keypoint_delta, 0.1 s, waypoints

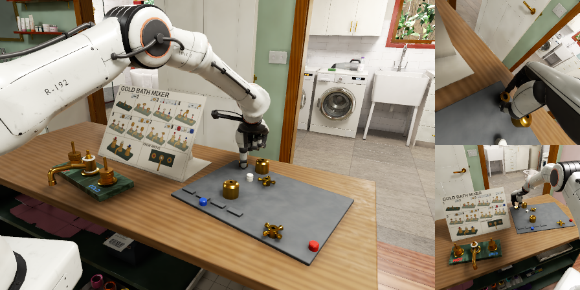R 106 433 953, 0 100 0, 16 0 99, 13, tips 22 43 176, 22 93 178, 9 63 90, -14 58 81, -31 59 73. Base. Camera 464, 1 36 93, 100 -2 0

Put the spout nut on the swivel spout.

R500499499503501514499501488t501511497i501490497m500501499r500502498l501500500 B499500500
